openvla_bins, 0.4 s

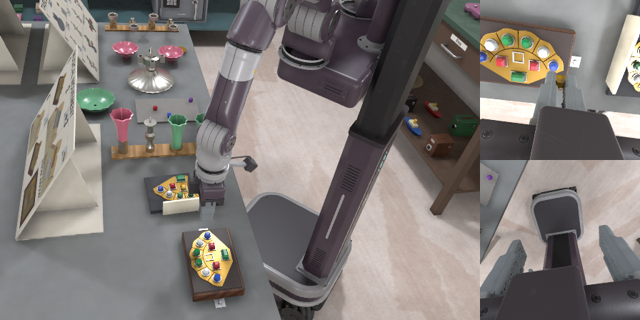R 55 -505 1451, -13 74 66, 52 -51 68, 94. L -77 119 1061, -14 74 66, -19 -67 71, 12. Base. Camera 906, 13 -74 -66

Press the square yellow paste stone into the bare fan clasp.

128 128 128 128 128 128 255 137 181 114 129 123 123 0 128 128 128
